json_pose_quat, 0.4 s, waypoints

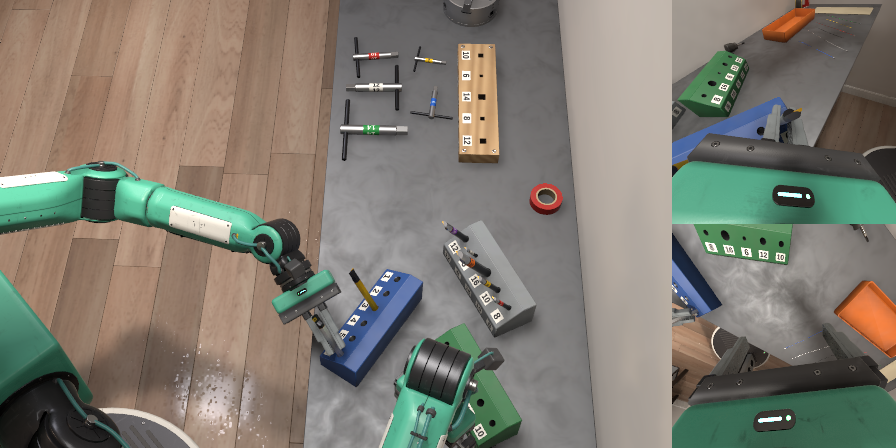R 491 -514 238, 0 0 -100, 0 -100 0, 110. L 517 -258 83, -15 -90 -41, -92 28 -27, 11. Camera 104 -824 1573, 33 42 -84, 75 -66 -4
{"right": {"position": [0.491, -0.514, 0.238], "rotation": [0.001, -1.000, 0.000, 0.001], "gripper": 0.110}, "left": {"position": [0.517, -0.258, 0.083], "rotation": [0.356, 0.438, -0.718, 0.408], "gripper": 0.011}}

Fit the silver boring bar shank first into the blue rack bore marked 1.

{"right": {"position": [0.490, -0.514, 0.238], "rotation": [0.000, -1.000, 0.000, 0.001]}, "left": {"position": [0.516, -0.244, 0.108], "rotation": [0.354, 0.437, -0.721, 0.404], "gripper": 0.000}}
